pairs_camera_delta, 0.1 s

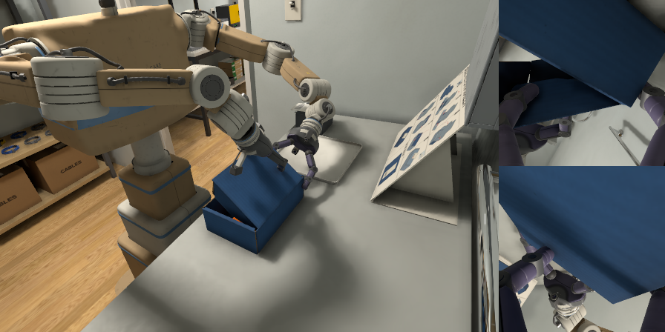R 47 -9 746, 35 38 85, -81 -33 48, 74, tips 0 -38 145, 0 53 146. L 97 15 769, -49 75 -45, 84 55 1, 100, tips 0 62 145, 0 -55 147. Base. Camera 525, -8 -83 -54

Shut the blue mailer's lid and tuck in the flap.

R: position x=+2 y=+3 z=-1 rotation rx=-0.3 ry=+0.4 rz=+0.2 grip=-15 thumb thumb_x=+0 thumb_y=+6 thumb_z=+0 index index_x=+0 index_y=-22 index_z=+0 | L: position x=+4 y=-5 z=+1 rotation rx=-5.9 ry=+9.9 rz=-4.2 grip=-2 thumb thumb_x=+0 thumb_y=-3 thumb_z=+1 index index_x=+0 index_y=-1 index_z=+0 | base forward=+0 left=+0 turn_left=+0.0
